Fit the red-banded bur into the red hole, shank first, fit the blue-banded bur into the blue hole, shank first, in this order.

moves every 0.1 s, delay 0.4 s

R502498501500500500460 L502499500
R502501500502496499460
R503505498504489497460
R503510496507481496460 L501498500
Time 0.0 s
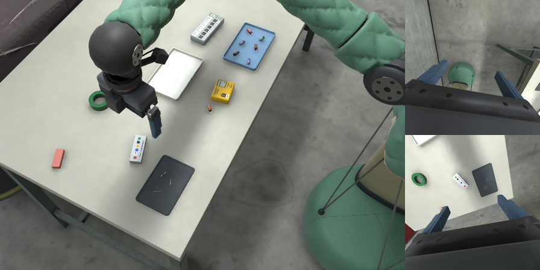C558 R462671366500600500580500440110e519633478 L566673251500600500420500560110e686637214

R504514495511475496460
R504515495513472496460
R504516494513470497468
R504516494513470499500
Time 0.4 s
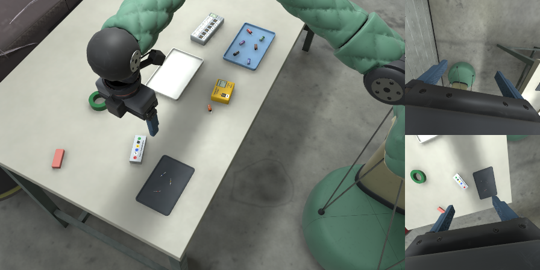C558 R463673365503600505586500450076e518632476 L566673251500600500420500560110e686637214

R504516494514471500500
R504517493514471502500
R504517492513471504500
R505518492513470505500
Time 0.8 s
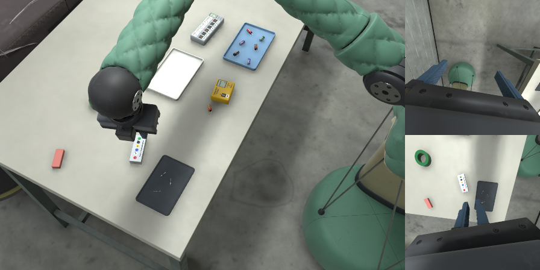C558 R463681362502597525600500491016e516625466 L566673251500600500420500560110e686637214

R505518493512471506500
R505519493511471507500
R505519492511471509500
R505520491509471510500
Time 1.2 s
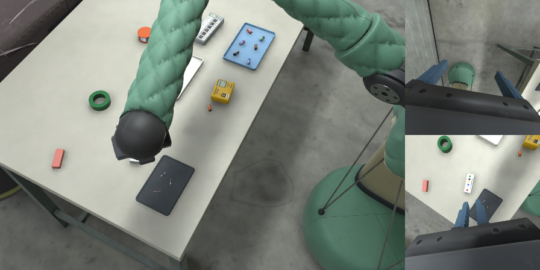C558 R464690359484589542593500536016e514618455 L566673251500600500420500560110e686637214

R506520491508470511500
R506522492507470512500
R506523492506470513500
R506524492504472513500
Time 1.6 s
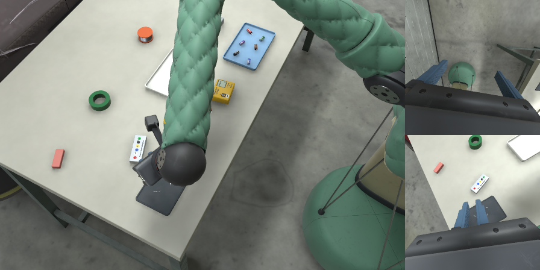C558 R466699355455578544569500572016e514615450 L566673251500600500420500560110e686637214

R506525493502475512500e492516504
R505523494501479510500
R504521495500483507500
R504518497500488505500
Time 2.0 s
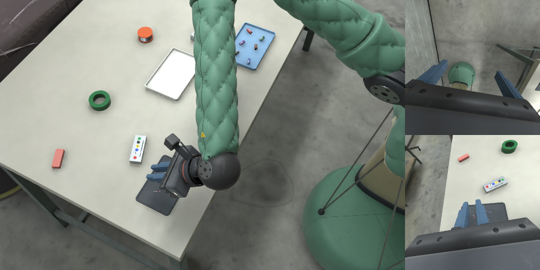C558 R468710351426563524530500595016e514615450 L566673251500600500420500560110e685637214

R503513499500493503500
R502507499500497502500
R502503500
hold
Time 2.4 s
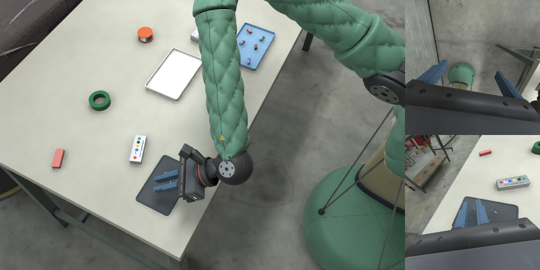C558 R469721349415552501501500600016e512621454 L566673251500600500420500560110e685637214

R501499501
hold
hold
hold
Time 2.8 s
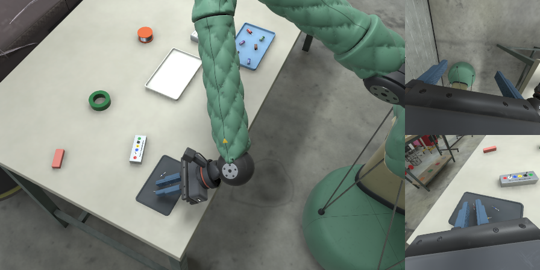C558 R470724348413550497497500600016e511624453 L566673251500600500420500560110e685637214

hold
R502497500
R502496501
R502496501
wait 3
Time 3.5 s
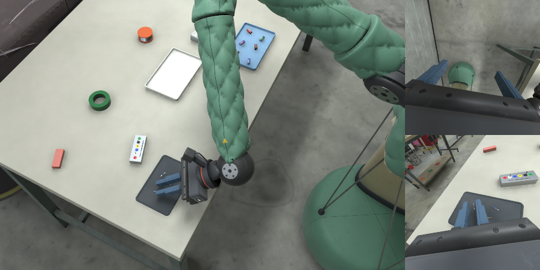C558 R470724348413550497497500600016e511624453 L566673251500600500420500560110e685637214

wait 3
R501499501500500500497
R501502501
R501503501
R501502500500500500497
R500501500
R500500500
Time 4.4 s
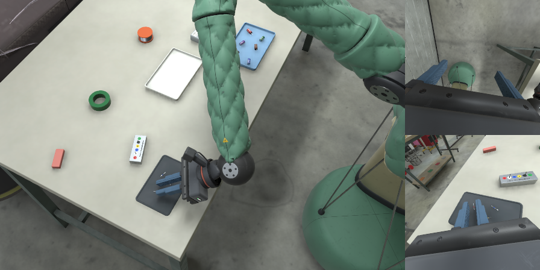C558 R470724348414550497497500600016e511624454 L566673251500600500420500560110e685637214

R501500501
R501500501
R500500500
R501498501
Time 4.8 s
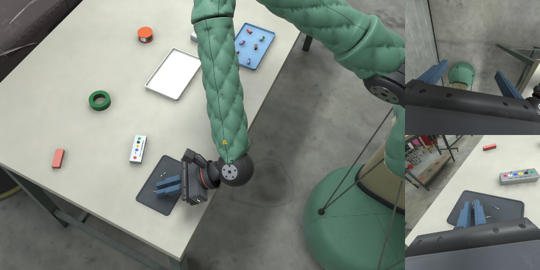C558 R470726348414550497497500600010e510624453 L566673251500600500420500560110e685637214

hold
hold
hold
hold
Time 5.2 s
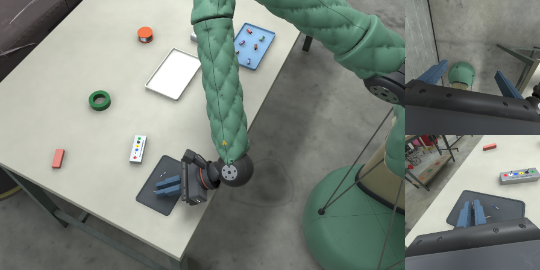C558 R470726348413550497497500600010e510625453 L566673251500600500420500560110e685637214

R501498500
R501498500500500500497
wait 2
R501498500500500501497
hold
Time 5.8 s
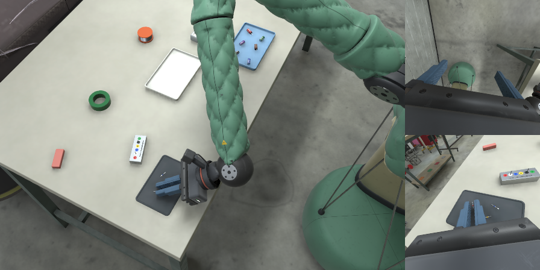C558 R470726348414550497497500600010e510625453 L566673251500600500420500560110e685637214

hold
hold
hold
R501487502500500497500
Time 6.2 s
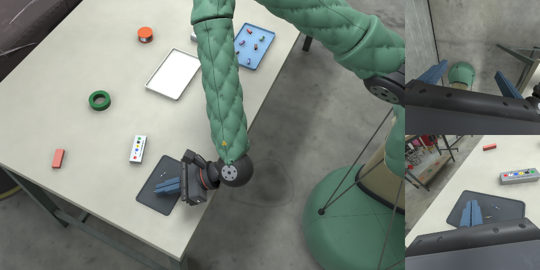C558 R470726348413550497497500600001e510625452 L566673251500600500420500560110e685637214

R499476504500500493500
R495474508500501485500
R491477512501502477500
R490482513501503473500e513495521
R489487514501503470500e507503517
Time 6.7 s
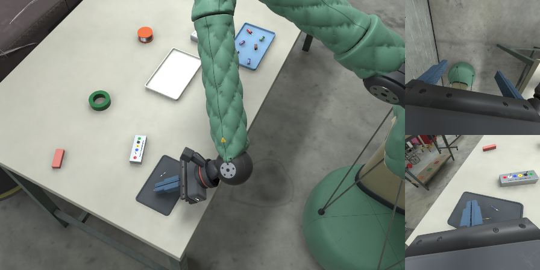C558 R469723349415553497497500600001e511624454 L566673251500600500420500560110e685637214

R489493514500503469500e500511512
R490494514500503469500e493519508
R491496514500502469500e488525503
R491497514499502469500
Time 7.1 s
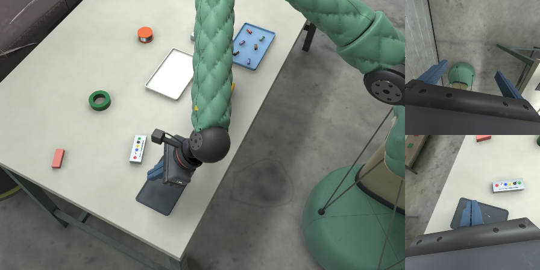C558 R465715354438579500500500600001e519619467 L566673251500600500420500560110e686637214

R492498514499503470500
R492499514499503470500
R492500515499503469500
R493501514499502470500
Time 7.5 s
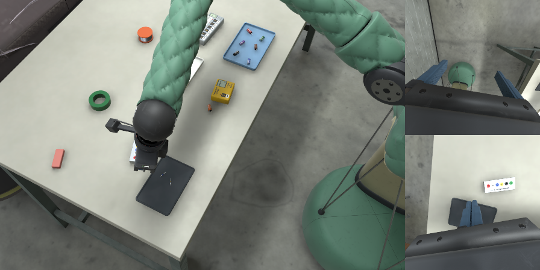C558 R460713360481598500504500600001e519627473 L566673251500600500420500560110e685638214

R494502513498502473500
R495503512498502475500e485509475
R496504510498502480500e487504475
R497504507499502485500
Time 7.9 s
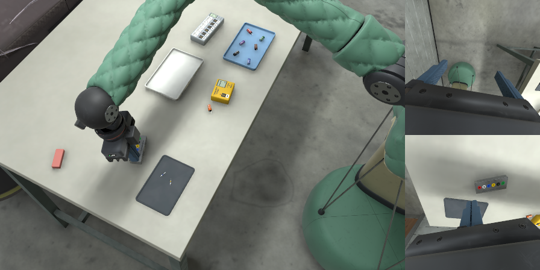C558 R456714366528596498508500600001e512639472 L566673251500600500420500560110e686638214

R499505506500501490500
R500504504500500494500
R501503503500500497500
hold
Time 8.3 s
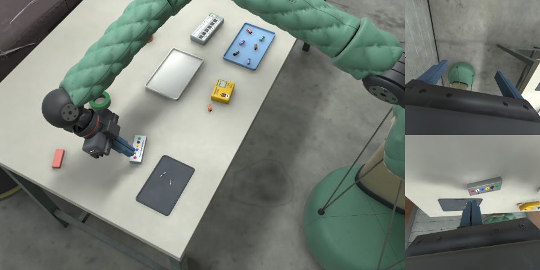C558 R453716370559581493511501599001e507644466 L566673251500600500420500560110e686638214

R502499501
hold
hold
hold
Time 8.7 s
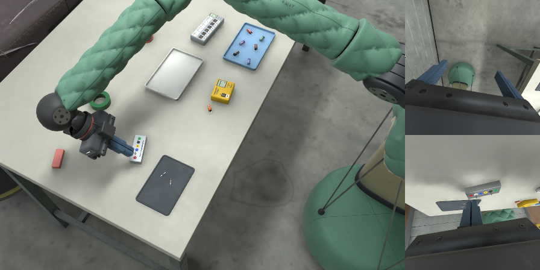C558 R452719372566575492512500599001e505646463 L566673251500600500420500560110e686638214

hold
hold
R502498502
hold
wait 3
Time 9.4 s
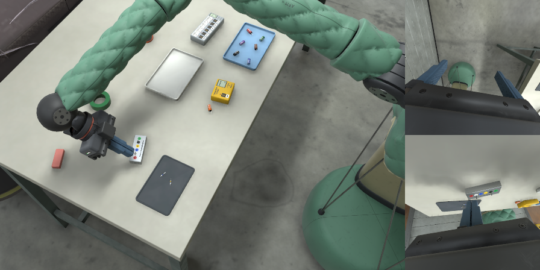C558 R452719372566575492512500599001e505646462 L566673251500600500420500560110e686638214

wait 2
R501498500500496505500
R501498500500493510500
R502499500500491512500
R501502500500491512500
R501503500500493510500
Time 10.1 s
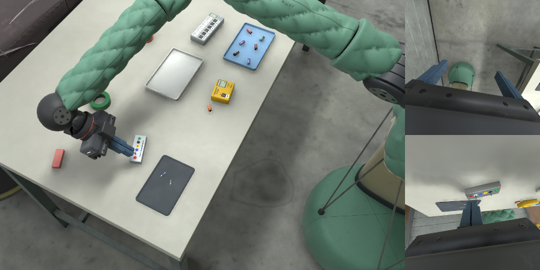C558 R452719372565576493511500599001e505647463 L566673251500600500420500560110e686638214

R501503500500495507500
hold
R501498501500499501500
hold
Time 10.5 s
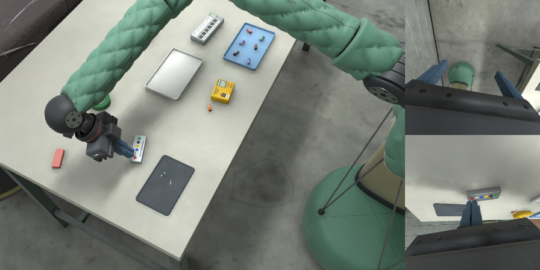C558 R452720371551586501498500600001e506645464 L566673251500600500420500560110e686638214

hold
R502498501
R502499501
R502500501
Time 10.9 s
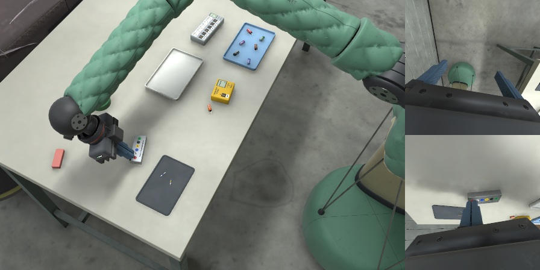C558 R452721371547588503494500600001e507644465 L566673251500600500420500560110e686638214

hold
R502499501
R502499501
R501499501
R501499501
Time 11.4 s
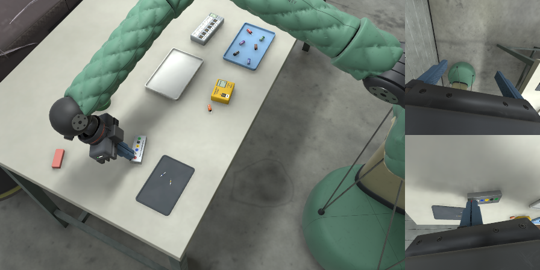C558 R452722371547588503494500600001e507644465 L566673251500600500420500560110e686638214

R502500500
R502500500
R502499501
hold
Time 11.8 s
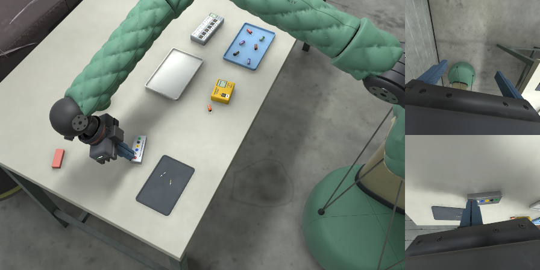C558 R452722371547588503494500600001e507645465 L566673251500600500420500560110e686638214

hold
hold
R501498501500500500510
R501498501500500500507
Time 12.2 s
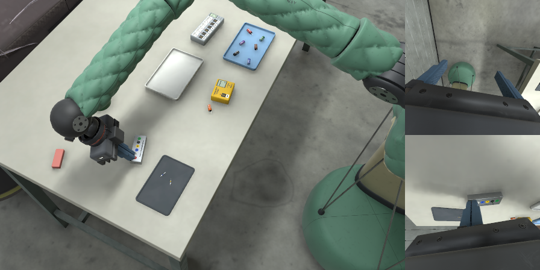C558 R452723371547588503494500600001e507645465 L566673251500600500420500560110e686638214

hold
hold
hold
hold
hold
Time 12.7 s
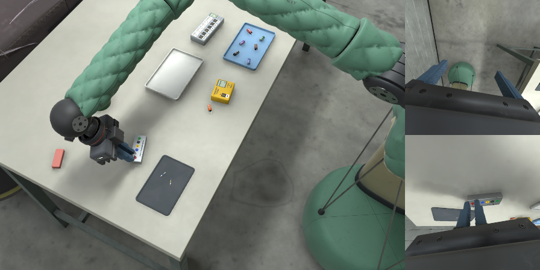C558 R452723371548588503494500600009e506645465 L566673251500600500420500560110e686638214

hold
R503486500500504503510e501494498
R504474500500509506500
R506474500500514509500e505511518
R507480500501518511500e503529523
R507485500502521513500e504528522
R507488499503522513500
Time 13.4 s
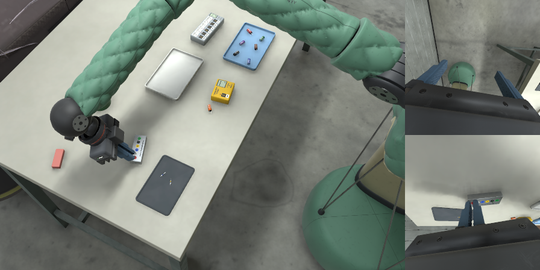C558 R452720371545589500499500600006e508644468 L566673251500600500420500560110e686637214

R508490499504523514500
R509491499507525515500
R510493499509526514500
R510494498510527514500
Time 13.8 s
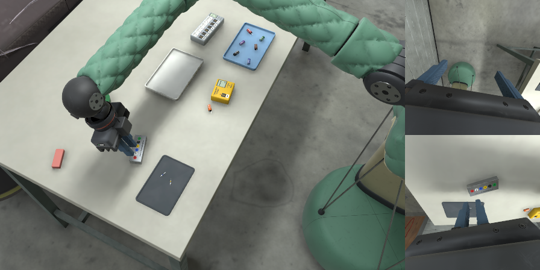C558 R454712370527596492527500596016e512657480 L566673251500600500420500560110e686638214

R510495498511527513500
R510496498512527512500
R511497498513527511500e501446461
R511497497514527509500e499447451
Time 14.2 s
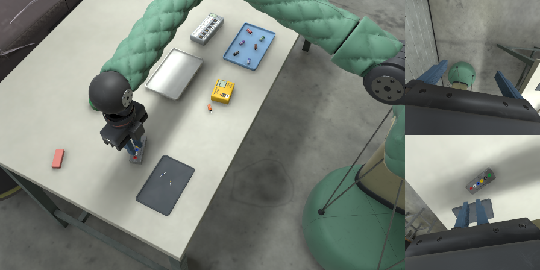C558 R457709369503600498561499579016e515648482 L566673251500600500420500560110e686638214

R510497496515528507500e497452443
R510499496516527505500
R510500496517527504500
R511500496517527502500
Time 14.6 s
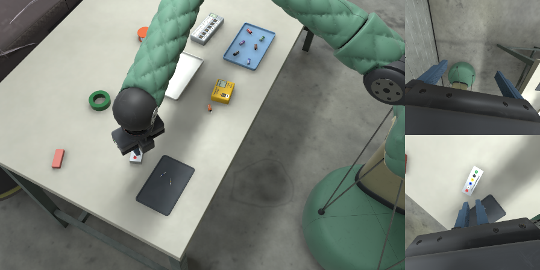C558 R461709368489597520588500547016e517625468 L566673251500600500420500560110e685638214

R510500496517527500500
R510501496517527498500
R510503495517528497500
R510505495516527495500e484514451
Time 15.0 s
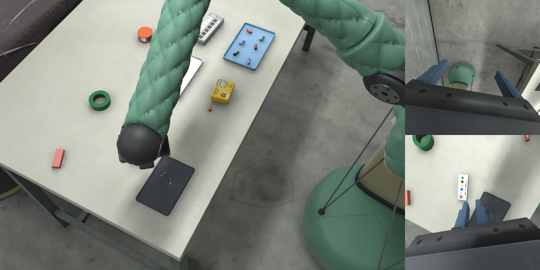C558 R465709366497588547600500507016e516609444 L566673251500600500420500560110e685638214

R509507495515527493500
R508511496514525492500
R508513495512522492500
R507515496508517494500
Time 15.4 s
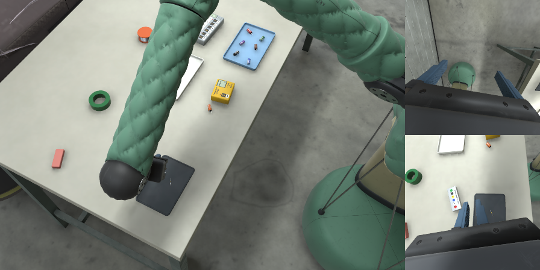C558 R468711364519575563596500471016e513607427 L566673251500600500420500560110e685637214

R505517498506513495500
R503515500504508497500
R502512500501504499500
R502506500500501500500
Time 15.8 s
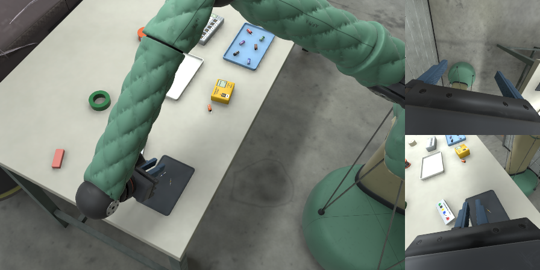C558 R471716361552557564578500437016e507615413 L566673251500600500420500560110e685637214

R502502500
hold
hold
hold
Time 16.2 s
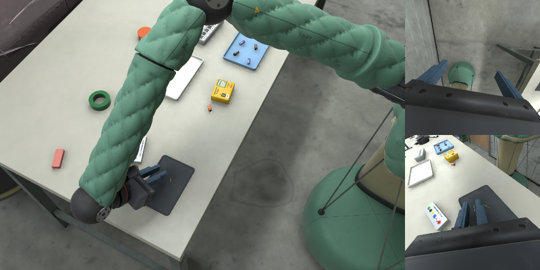C558 R472724360563550559568500427016e504621409 L566673251500600500420500560110e686637214

hold
R501498501
hold
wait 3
R501498500
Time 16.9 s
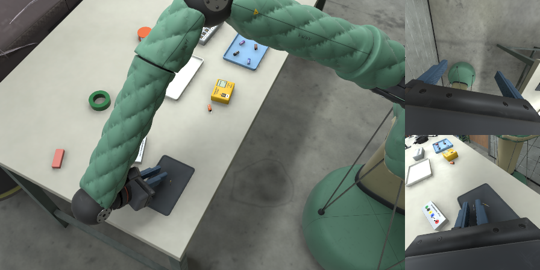C558 R472724360563550559569500427016e504621408 L566673251500600500420500560110e686637214

R501498499
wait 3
R501499501500500500497
R501501500
R501503499500500500497
R501503500
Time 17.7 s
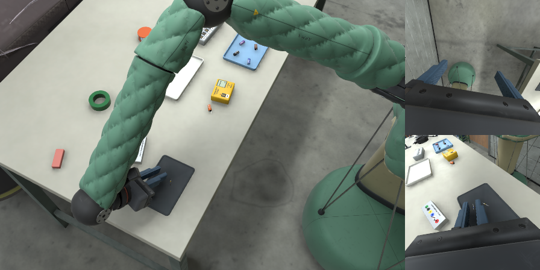C558 R472724360563550559569500427016e504621408 L566673251500600500420500560110e686637214

R501501501
R502500501
R502498501
hold
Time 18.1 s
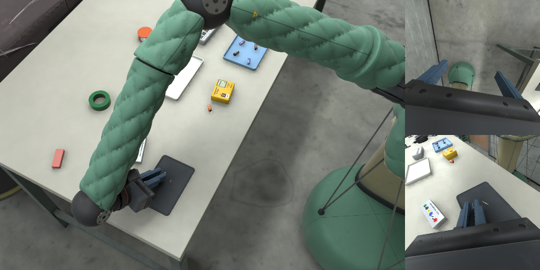C558 R472726360563550560569500427010e503622408 L566673251500600500420500560110e686637214

hold
R501498500
hold
hold
R501498500500500500497
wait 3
R502498501500500501497
hold
